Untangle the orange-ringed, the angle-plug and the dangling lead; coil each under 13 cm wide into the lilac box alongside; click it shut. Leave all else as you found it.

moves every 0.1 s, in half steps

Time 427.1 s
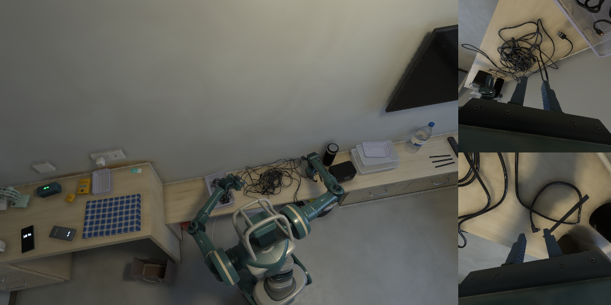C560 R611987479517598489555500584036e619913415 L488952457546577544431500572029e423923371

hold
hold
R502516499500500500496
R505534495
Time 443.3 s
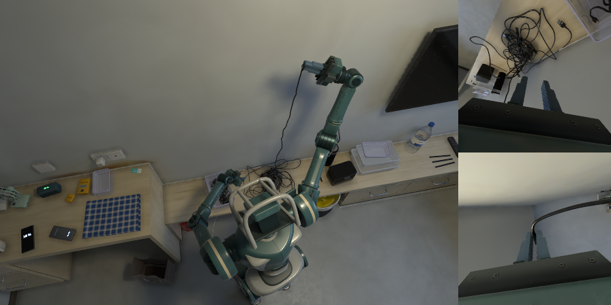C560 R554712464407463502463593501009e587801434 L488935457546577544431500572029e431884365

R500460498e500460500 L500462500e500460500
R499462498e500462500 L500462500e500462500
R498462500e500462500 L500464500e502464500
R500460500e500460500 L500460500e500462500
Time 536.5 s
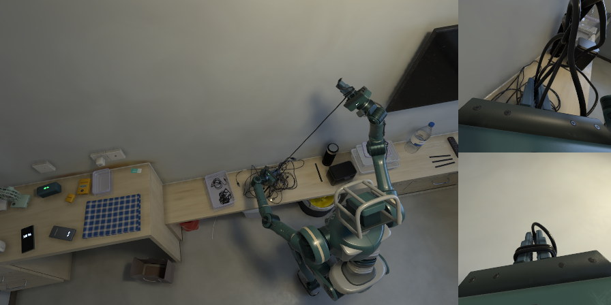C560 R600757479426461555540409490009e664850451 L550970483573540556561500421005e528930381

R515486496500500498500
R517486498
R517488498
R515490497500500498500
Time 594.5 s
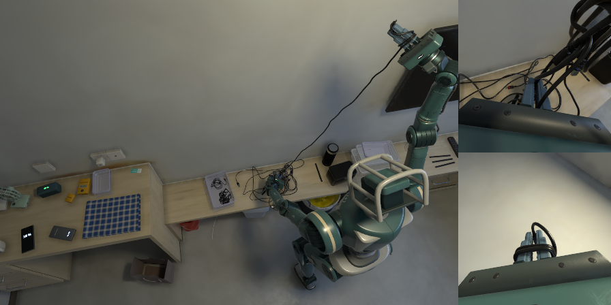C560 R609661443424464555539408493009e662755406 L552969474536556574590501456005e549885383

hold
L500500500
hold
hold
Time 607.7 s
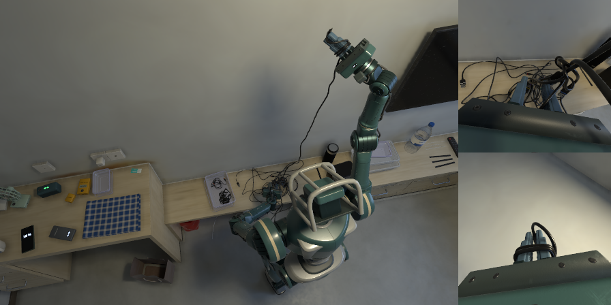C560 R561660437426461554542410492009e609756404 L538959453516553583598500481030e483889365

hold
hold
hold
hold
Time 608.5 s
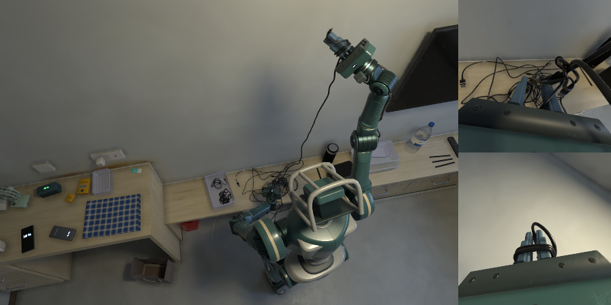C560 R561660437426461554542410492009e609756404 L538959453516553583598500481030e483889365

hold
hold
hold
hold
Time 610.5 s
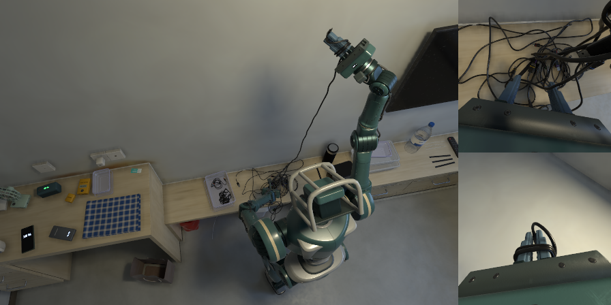C560 R561660437426461554542410492009e609756404 L535980452511584554598500480055e496881381

L495522486e527484523
L499506494492498500500e510494509
L501502496
hold
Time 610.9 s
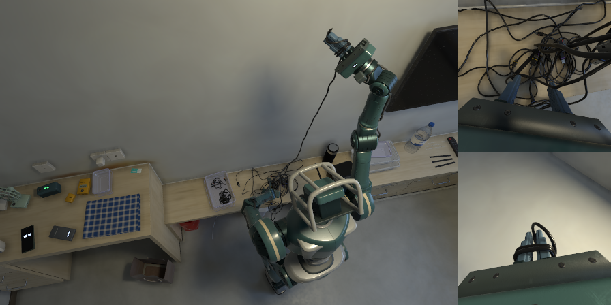C560 R561660437426461554542410492009e609756405 L535983450509588546598500481055e499879384

hold
hold
hold
hold
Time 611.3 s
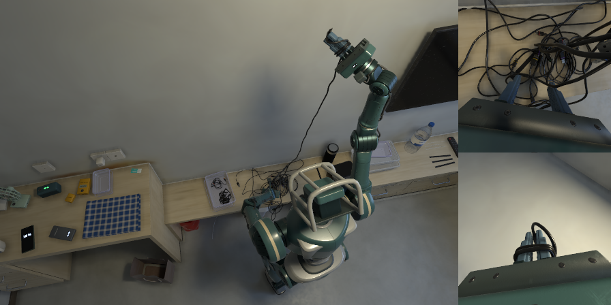C560 R561660437426461554542410492009e609756405 L535983450509588546598500481055e499879384

L483498484506510499485
L469496468513520497500
L460492462518524494500
L470486464518524492500
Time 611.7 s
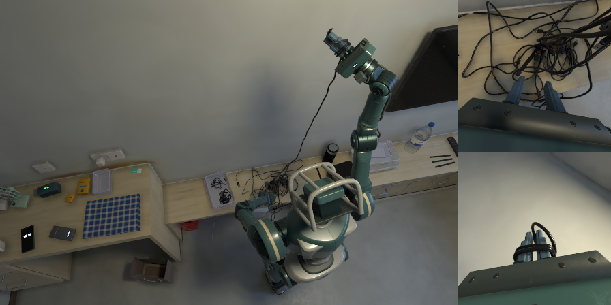C560 R560660437425461554542410492009e609756405 L530982445516584551595500470040e488880379

L475476467523522491500
L481466475526520488500
L482460479526518486500
L484456482526518486500
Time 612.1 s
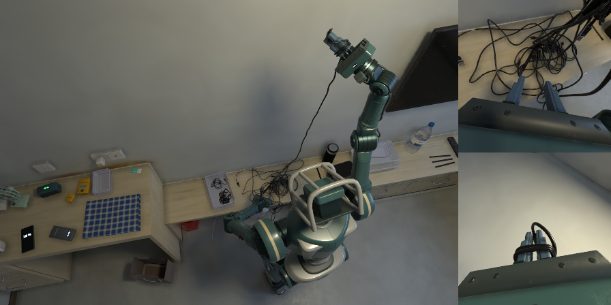C560 R561660437425460554542410492009e609756405 L525976439531573561590499456040e474884363

L486454480528518486500
L486454480528516484500
L485454478526516486500
L485458478526516488500
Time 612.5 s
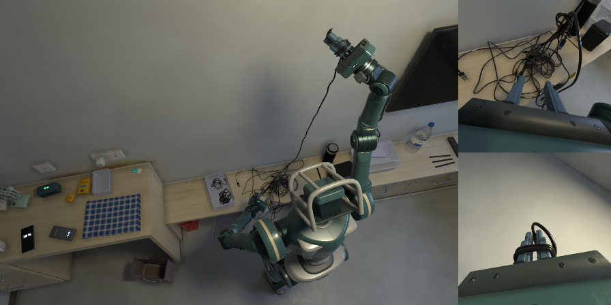C560 R561660437425460554542410492009e609756405 L522966434545557568584499445040e469889345

L489472487516510492500
L495490495507504496500
hold
hold
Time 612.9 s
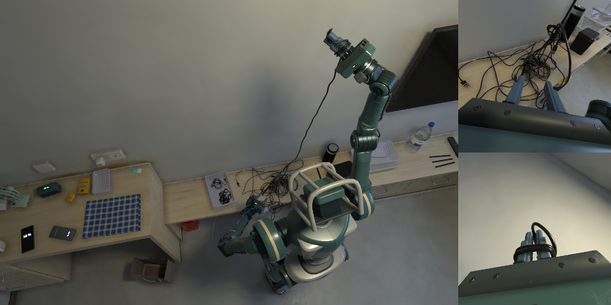C560 R561660437426461554542410492009e609756405 L521963432551550570581500441040e469890338

hold
hold
L513486505503510497530
L524470512506522493500
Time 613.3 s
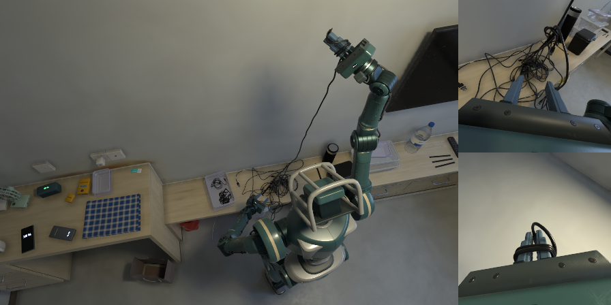C560 R561660437426461554542410492009e609756405 L523961433555548568578500437049e469890339

L529460515508528492500
L530460513511528490500
L530460513511528490500
L526464512508526492500
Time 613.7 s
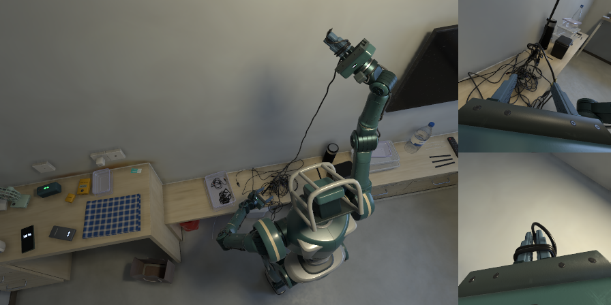C560 R561660437426460554542410492009e609756405 L529953436571540558564500423070e468888346

L517478508505516495500e504498515
L505492503
hold
hold
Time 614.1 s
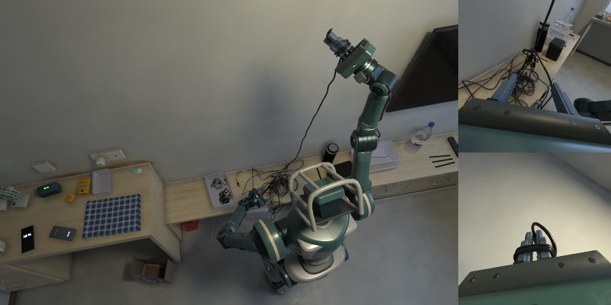C560 R561660437426460554542410492009e609756405 L530951437574538556560501420070e468887348

L507508512508502510460
L515514522516506518460
L518518527519508523460
L516518528521508526467
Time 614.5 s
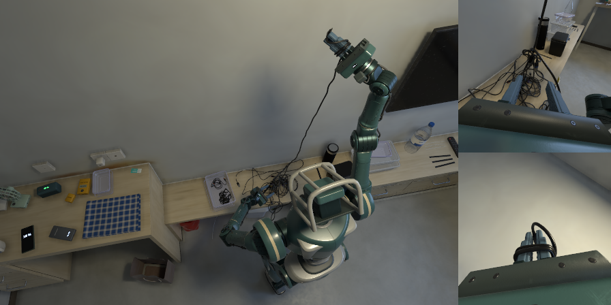C560 R561660437426461554542410492009e609756405 L532953440572540557556514419048e472889351

L516518528521508526500
L516518528521508526500
L516518528519508525500
L516518528519506523500
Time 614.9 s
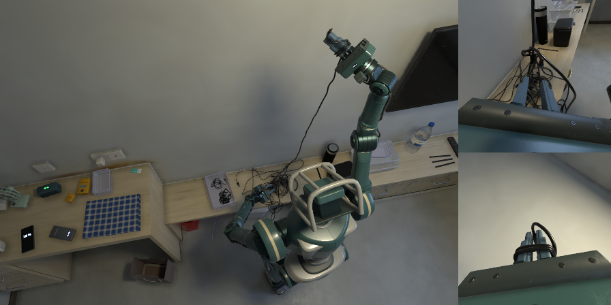C560 R561660437426461554542410492009e609756404 L536957447567545559545538419024e477890356

L518518527519508523500
L517518525519508523500
L508510516513504515500
L503504505
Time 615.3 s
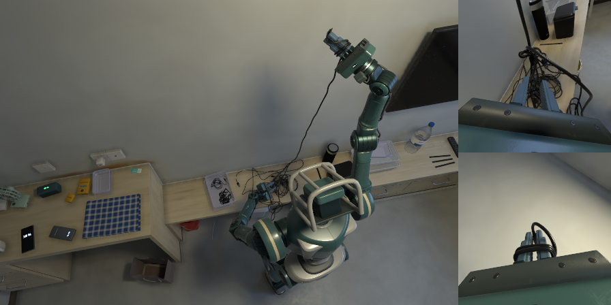C560 R561660437426461554542410492009e609756404 L539960451564547561536552423024e484892359

hold
hold
hold
L508506510500500500496
L516510518
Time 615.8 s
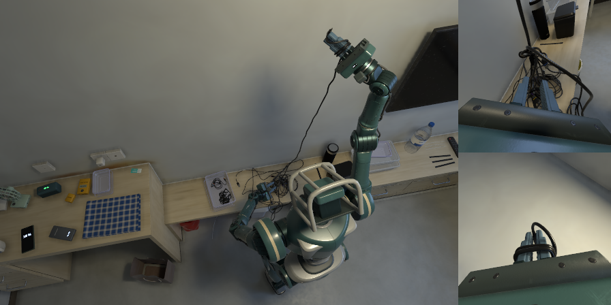C560 R561660437426461554542410492009e609756405 L539961452564547561536552423022e485892360

L522512522
L516512518500500500480
L512508511
hold
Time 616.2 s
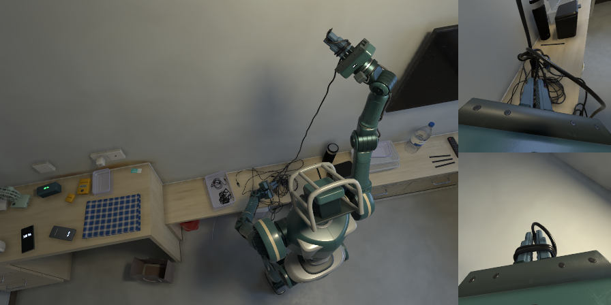C560 R561660437426461554542410492009e609756405 L543963456564547561536552423002e491893364

L500502500
hold
L500500500
hold
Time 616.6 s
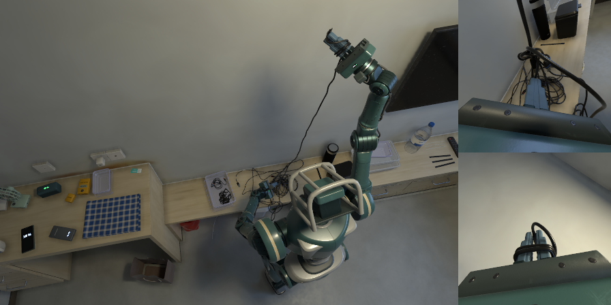C560 R561660437426461554542410492009e609756405 L543963456564547561536552423000e492893364

hold
hold
hold
hold
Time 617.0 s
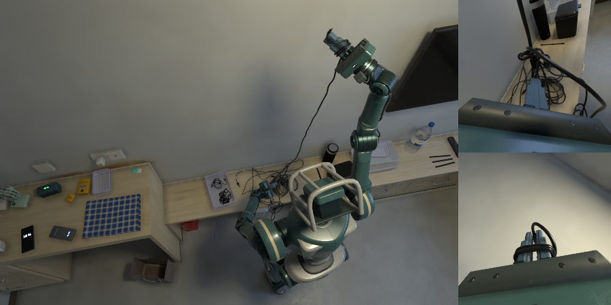C560 R561660437426461554542410492009e609756405 L543963456564547561536552423000e492893364

hold
hold
L500500500500500500518
hold
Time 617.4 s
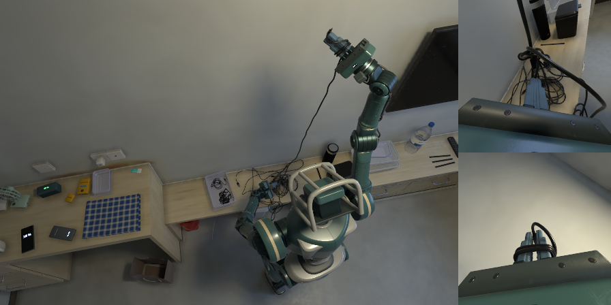C560 R561660437426461554542410492009e609756405 L543963456564547561536552423003e491893364

hold
hold
hold
hold
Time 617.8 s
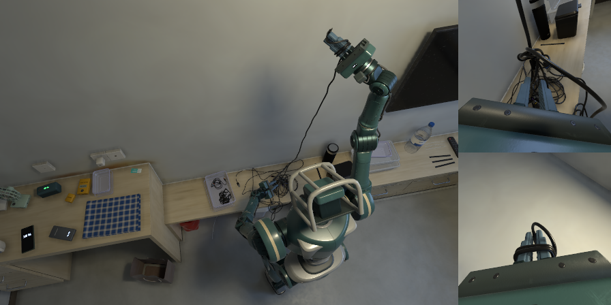C560 R561660437426461554542410492009e609756405 L543963456564547561536552423018e491893364

hold
L504504507
L509508514500500500482
L509506513
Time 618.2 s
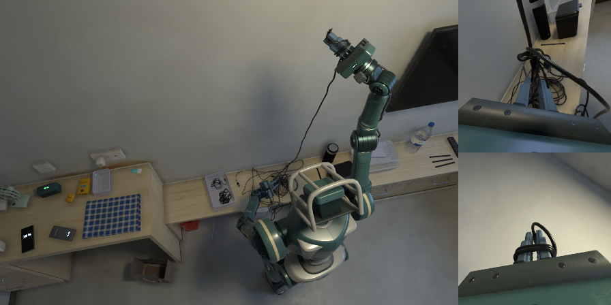C560 R561660437426461554542410492009e609756405 L544964457564547561536552423016e494892365

hold
L500500500
hold
hold
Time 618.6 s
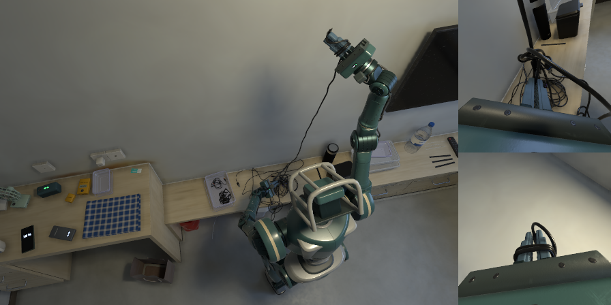C560 R561660437426461554542410492009e609756405 L544964458564547561536552423004e495892366

hold
hold
hold
hold
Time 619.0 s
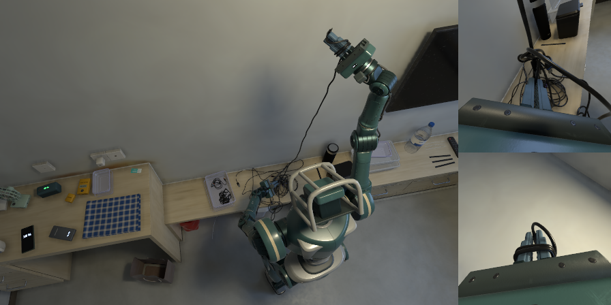C560 R561660437426461554542410492009e609756405 L544964458564547561536552423004e495892366

hold
L499502498
L495506497
L491508496
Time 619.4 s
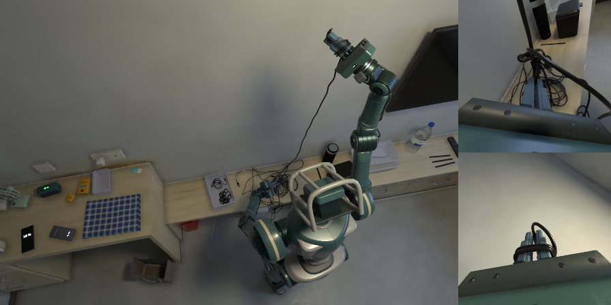C560 R561660437426461554542410492009e609756405 L544964457564547561536552423004e495892366

L491508496
L493508494
L493508494
L493508496
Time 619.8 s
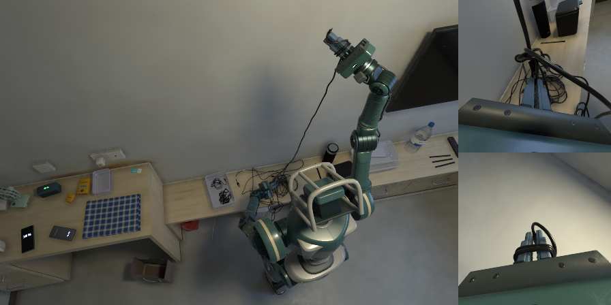C560 R561660437426460554542410492009e609756405 L542966457564547561536552423004e496893366

L491508496
L493508496
L491508496
L491508496
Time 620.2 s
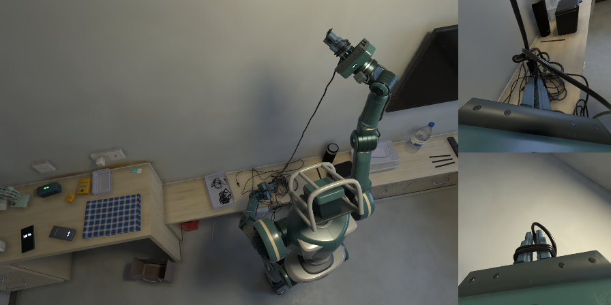C560 R561660437426460554542410492009e609756405 L540967456564546561536552423004e496893366

L491508494
L493510494
L491510496
L491510496
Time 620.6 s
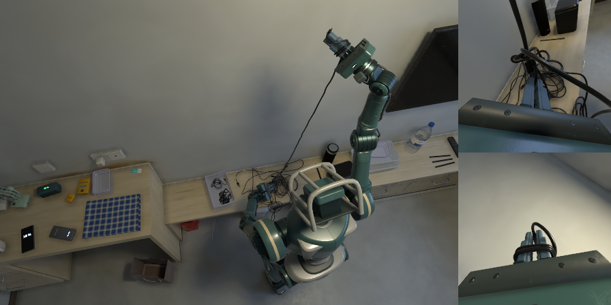C560 R561660437426460554542410492009e609756405 L539969455564546561537552423004e497893365

L489510495
L489512493
L489514493
L489514493
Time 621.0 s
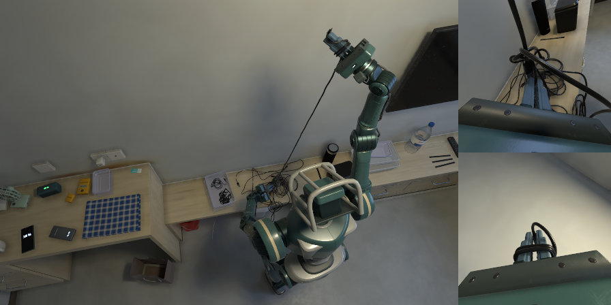C560 R560660437426460554543410492009e609757405 L537970454565546561537552423004e497893366

L487516493
L487516493497498503500
L487516493
hold
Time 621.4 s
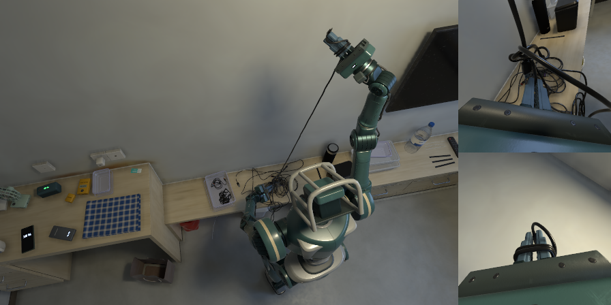C560 R561660437426460554543410492009e609757406 L536971453564546562537552423004e498893366

L493514496
hold
hold
hold
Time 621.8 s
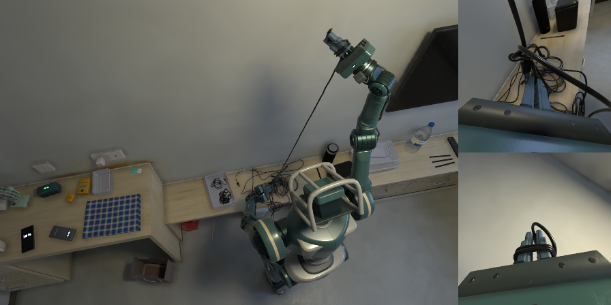C560 R561660437426459554544410492009e609757406 L536971453564545562537552423004e498893366

L493514494496500507500
L494520492495498511500
L494524490492498515500
L495528488492498517500
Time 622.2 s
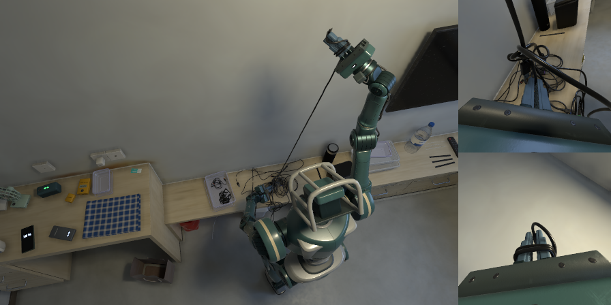C560 R561660437426459554544410492009e609757406 L536972453562549561535552422004e497893365

L492530490491498519500
L493532488489498518500
L488532489489496518500
L487534487489496518500
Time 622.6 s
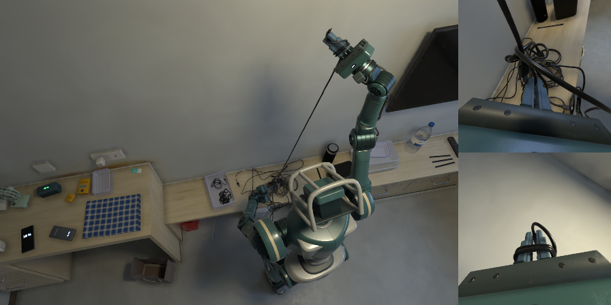C560 R560660438426459554544411492009e609758407 L536974452558556559532552420004e494893365

L487538487489498520500
R500498500500500500500 L500496502501500496500
hold
hold
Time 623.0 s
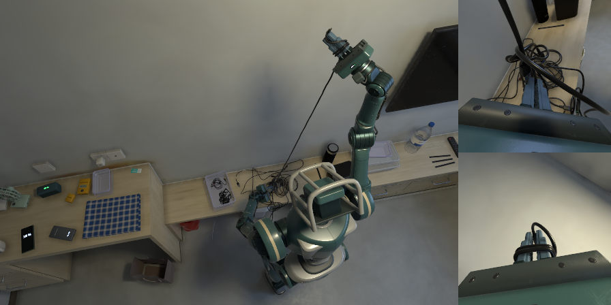C560 R560660439427457554546412492009e609758409 L536973453558555560532551421004e493893364

L499512498499500504500
R500500498499500496500
hold
L495512495
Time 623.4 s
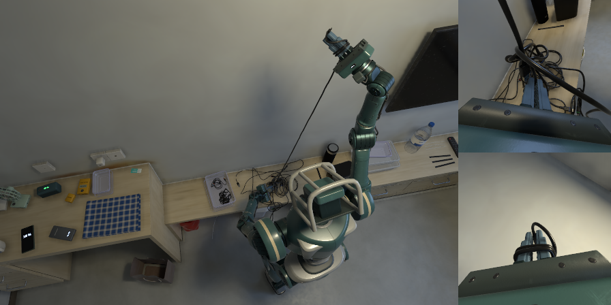C560 R560660438427458554546411492009e609758408 L537973453559555560532552421004e494893365

R499500498
L496518493496500507500
L496524493493500511500
R500500500 L494526492493500513500
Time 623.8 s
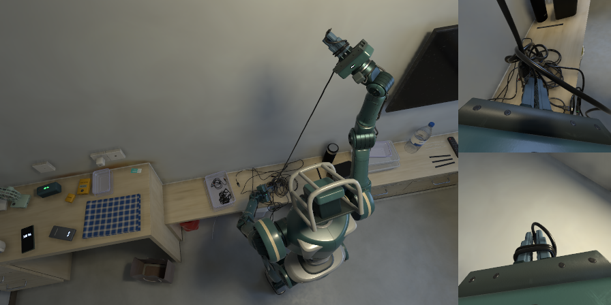C560 R560660438427458554546411492009e609758409 L537973453558556559531552420004e494893365

L492528492493498513500
L490530491492498515500
L490532489492500515500
L488534489492500517500
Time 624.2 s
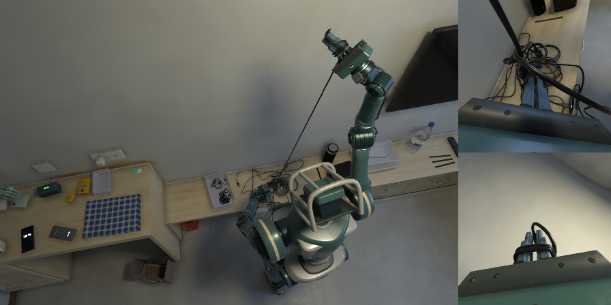C560 R560661438427457554546412493009e609759410 L537975452554561557528551419004e493892366

L489536487490500516500
L487538487490498516500
L487540487492498517500
L487542485491500519500
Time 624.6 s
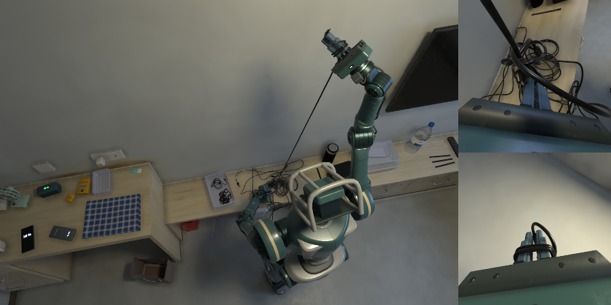C560 R560661439427457554547412493009e609759411 L537978452551566555525550417004e493890368

L489540487489500518500
L484538488490498516500
hold
L486528490496500509500
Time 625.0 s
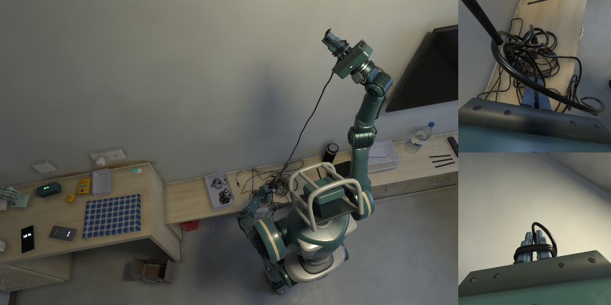C560 R561660438427456553547412491009e609759409 L535982450545573552521548415004e493889371

L502508500
hold
hold
hold
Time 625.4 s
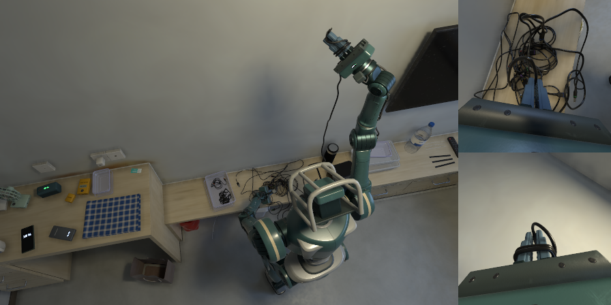C560 R560660438426459554544411492009e609757407 L535983450544573552520548415004e495889371

hold
hold
hold
hold
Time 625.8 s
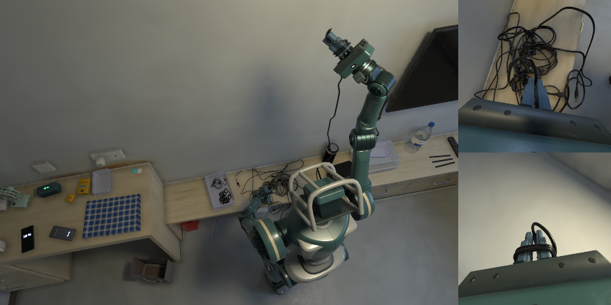C560 R560660438426459554544411493009e609757407 L535983450544573552520548415004e495889371

hold
hold
hold
hold
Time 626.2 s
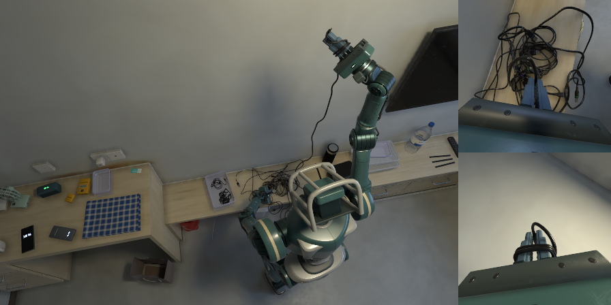C560 R560660438426459554544411493009e609757407 L535983450544573552520548415004e495889371

hold
hold
hold
hold
